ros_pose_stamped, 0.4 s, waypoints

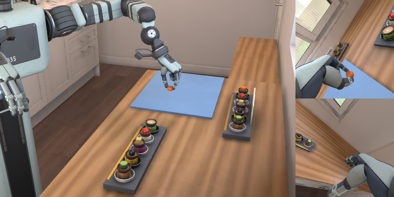R 511 -234 284, 0 0 -100, 100 0 0, 81, tips 13 -10 103, 18 89 104, 3 90 105, -11 90 102. L 468 392 105, 0 1 -100, -98 -18 0, 9, tips 12 -23 104, 13 -53 105, 5 -37 58, -8 -34 51. Base. Camera 1221 -558 639, -61 66 -43, 74 67 0
right_pose: {position: {x: 0.5110, y: -0.2343, z: 0.2844}, orientation: {x: -0.707, y: -0.707, z: 0.002, w: 0.001}}
right_gripper: {position: 0.0806}
right_thumb: {thumb_x: 0.0125, thumb_y: -0.0103, thumb_z: 0.1033}
right_index: {index_x: 0.0178, index_y: 0.0890, index_z: 0.1043}
right_middle: {middle_x: 0.0033, middle_y: 0.0896, middle_z: 0.1053}
right_ring: {ring_x: -0.0106, ring_y: 0.0899, ring_z: 0.1022}
left_pose: {position: {x: 0.4684, y: 0.3918, z: 0.1053}, orientation: {x: -0.767, y: 0.642, z: 0.001, w: 0.002}}
left_gripper: {position: 0.0086}
left_thumb: {thumb_x: 0.0124, thumb_y: -0.0235, thumb_z: 0.1041}
left_index: {index_x: 0.0132, index_y: -0.0525, index_z: 0.1054}
left_middle: {middle_x: 0.0054, middle_y: -0.0367, middle_z: 0.0576}
left_ring: {ring_x: -0.0084, ring_y: -0.0341, ring_z: 0.0513}
base: {forward: 0.0000, left: 0.0000, turn_left: 0.000}

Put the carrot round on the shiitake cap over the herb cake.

right_pose: {position: {x: 0.5108, y: -0.2349, z: 0.2845}, orientation: {x: -0.707, y: -0.707, z: 0.001, w: 0.000}}
left_pose: {position: {x: 0.5175, y: 0.2590, z: 0.1007}, orientation: {x: -0.730, y: 0.683, z: 0.000, w: -0.001}}
left_gripper: {position: 0.0000}
left_thumb: {thumb_x: 0.0127, thumb_y: -0.0279, thumb_z: 0.1033}
left_index: {index_x: 0.0137, index_y: -0.0482, index_z: 0.1044}
left_middle: {middle_x: 0.0053, middle_y: -0.0366, middle_z: 0.0583}
left_ring: {ring_x: -0.0084, ring_y: -0.0341, ring_z: 0.0512}
base: {forward: -0.0001, left: 0.0000, turn_left: 0.000}
